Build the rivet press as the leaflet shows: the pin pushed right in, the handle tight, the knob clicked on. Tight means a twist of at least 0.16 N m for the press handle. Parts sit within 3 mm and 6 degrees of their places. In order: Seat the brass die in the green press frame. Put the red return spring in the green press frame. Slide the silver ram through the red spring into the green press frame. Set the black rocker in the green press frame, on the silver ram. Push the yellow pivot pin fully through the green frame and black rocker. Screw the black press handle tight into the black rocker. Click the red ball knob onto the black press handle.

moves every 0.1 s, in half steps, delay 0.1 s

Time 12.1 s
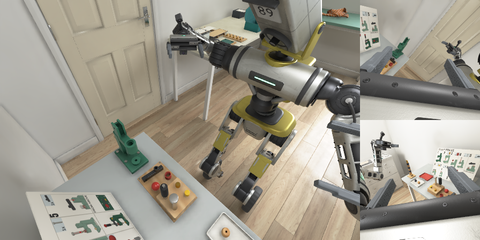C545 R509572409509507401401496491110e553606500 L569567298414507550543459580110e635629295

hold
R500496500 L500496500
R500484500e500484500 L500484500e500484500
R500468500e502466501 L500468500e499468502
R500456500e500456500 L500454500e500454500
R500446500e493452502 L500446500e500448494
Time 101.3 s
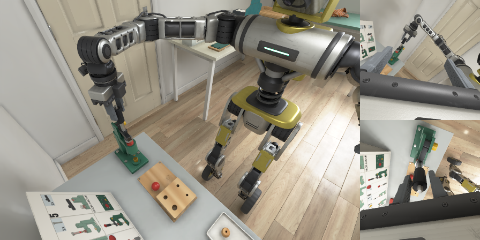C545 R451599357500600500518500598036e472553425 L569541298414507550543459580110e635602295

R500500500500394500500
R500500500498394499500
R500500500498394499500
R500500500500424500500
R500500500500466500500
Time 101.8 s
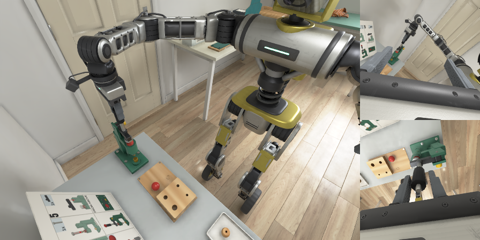C545 R451599357500600500430500572036e472553425 L569541298414507550543459580110e635602295

hold
R500500500500500500493
hold
R500500500500502500493
hold
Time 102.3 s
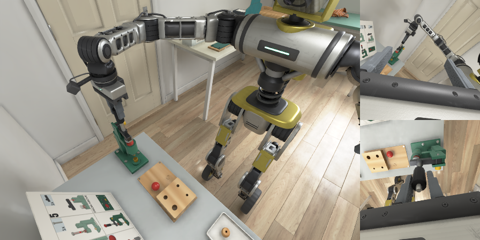C545 R451599357500600500425500566025e472553425 L569541298414507550543459580110e635602295

R498500501500500500493
hold
R498500501499502502500
R498500501499532502504e499494502
R498500501500574500500
R498500501500600500500
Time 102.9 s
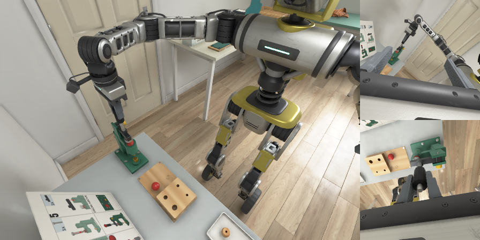C545 R451599357501600500436500577025e472553425 L569541297414507550543459580110e635602295

R498500499501606502500
R498500499501606502500e501496498
R498500501499608502500
R498498501500608500500
R498498501500608500500e500498500
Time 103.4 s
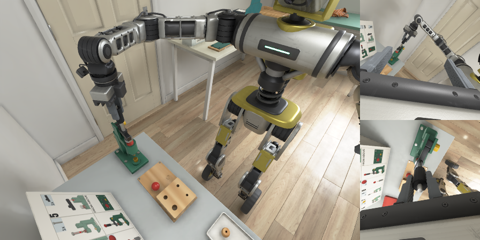C545 R451599357500600500527500596025e472553425 L569541298414507550543459580110e635602295

R498500501502608501500
R498500501501608502500
R498500501501608502500e501494502
R498498501502606501500
R498498501500606500500
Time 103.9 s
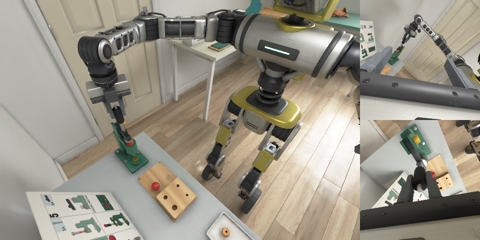C545 R451599357500600500595500532025e472553425 L569541298414507550543459580110e635602295

R499498502501608502500
R499498502501608502500
R498498501502606501500e501496502
R498498501500606500500
R498498501502608501500
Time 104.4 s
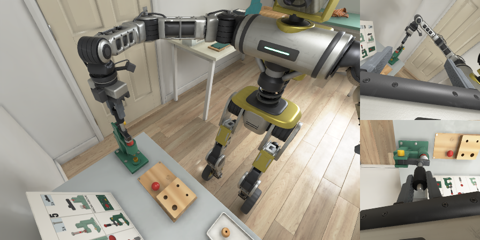C545 R451599357501600500580499440025e472553425 L569541297414507550543459580110e635602295

R499498502501608502500
R499498502501606502500e500496500
R498498501502606501500
R498498501500608500500
R498498501500610500500
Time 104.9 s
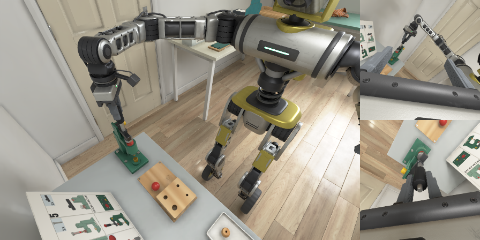C545 R451599357500600500487500401026e472553425 L569541297414507550543459580110e635602295

R500498500502610501500e501498498
R502500501502608501500
R502498501500608500500
R500498500500610500500e501496502
R500500500500608500500
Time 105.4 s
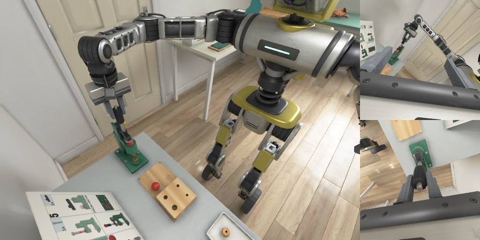C545 R451599357500600500415500447026e472554425 L569541298414507550543459580110e635602295

R501500498500578500500
R499500498500536500500
R498500499500510500500
hold
R498500499500502500490
R501500502
